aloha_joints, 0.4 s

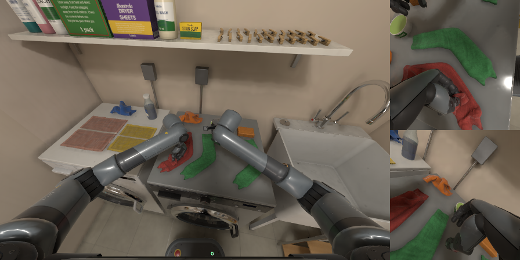R joints 31 36 -43 108 19 -79 54, 599 -109 958, 0 1 -100, 100 2 0, 37, tips 16 20 123, 26 74 125, 6 74 125, -15 74 121. L joints 39 32 -50 97 51 -96 6, 501 111 881, -39 47 -79, -50 61 61, 0, tips 17 -45 120, 25 -60 125, 6 -58 124, -13 -53 121. Torso joints 721. Base. Head 0 46. Camera 131 0 1477, 70 0 -72, 0 -100 0
[0.688, 0.564, -0.877, 1.689, 0.893, -1.675, 0.110, 0.00, 0.017, -0.045, 0.120, 0.025, -0.060, 0.125, 0.006, -0.058, 0.124, -0.013, -0.053, 0.121, 0.546, 0.628, -0.744, 1.885, 0.337, -1.383, 0.944, 0.39, 0.016, 0.020, 0.123, 0.026, 0.074, 0.125, 0.006, 0.074, 0.125, -0.015, 0.074, 0.121, 0.721, 0.000, 0.000, 0.000, 0.001, 0.799]

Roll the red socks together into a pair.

[0.691, 0.565, -0.873, 1.694, 0.897, -1.682, 0.111, 0.26, 0.017, -0.025, 0.124, 0.026, -0.066, 0.125, 0.006, -0.066, 0.125, -0.014, -0.065, 0.121, 0.546, 0.628, -0.744, 1.885, 0.337, -1.383, 0.944, 0.39, 0.016, 0.020, 0.124, 0.026, 0.073, 0.124, 0.006, 0.073, 0.125, -0.015, 0.074, 0.121, 0.721, 0.000, 0.000, 0.000, 0.001, 0.799]
